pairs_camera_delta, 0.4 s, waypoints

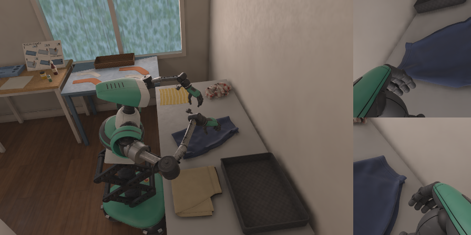R 217 82 1505, 18 71 68, 83 -48 28, 50, tips 15 14 125, 21 79 126, 4 79 125, -13 80 122, -28 82 109. L 134 -99 1767, 6 78 62, -88 -25 40, 50, tips 14 -14 125, 21 -79 126, 4 -79 125, -13 -80 122, -28 -81 109. Base. Camera 1173, -6 -78 -62

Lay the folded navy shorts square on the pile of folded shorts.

R: position x=-14 y=+18 z=-1 rotation rx=-4.3 ry=-4.0 rz=+4.7 grip=-1 thumb thumb_x=+0 thumb_y=+0 thumb_z=+0 middle middle_x=+0 middle_y=+0 middle_z=+0 little little_x=+0 little_y=+0 little_z=+0 | L: position x=+0 y=+0 z=-1 grip=+1 thumb thumb_x=+0 thumb_y=+0 thumb_z=+0 index index_x=+0 index_y=+0 index_z=+0 middle middle_x=+0 middle_y=+0 middle_z=+0 ring ring_x=+0 ring_y=+0 ring_z=+0 little little_x=+0 little_y=+0 little_z=+0 | base forward=+0 left=+0 turn_left=+0.0
